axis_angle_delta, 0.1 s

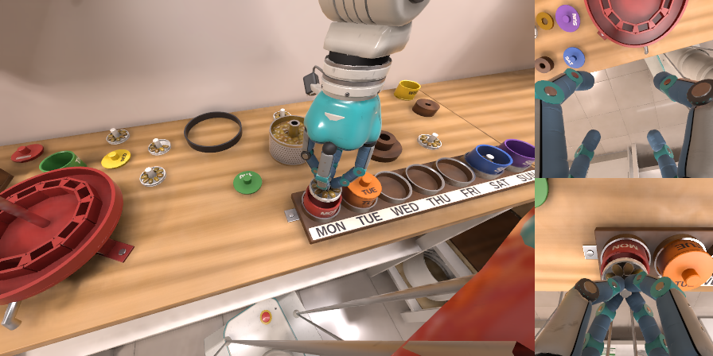R 251 -203 89, -14 4 -99, -86 -51 10, 6, tips 0 -8 124, 10 0 123, 0 12 124, -10 0 124. L 314 277 265, 0 -1 -100, 25 -97 0, 76, tips 0 45 123, 45 0 123, 0 -45 123, -45 0 123. Base. Head -30 52. Camera 142 -37 313, 54 -31 -79, -50 -87 0

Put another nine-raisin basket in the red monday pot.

right position: 0.0 0.0 -1.0; gripper: 0.0; thumb: 0.0 1.3 -0.7; index: -1.6 0.1 -1.0; middle: -0.1 -1.9 -1.1; ring: 1.8 0.1 -1.0
left position: 0.0 0.0 0.0; gripper: 7.6; thumb: 0.0 0.0 0.0; index: 0.0 0.0 0.0; middle: 0.0 0.0 0.0; ring: 0.0 0.0 0.0
base: 0.0 0.0 0.0
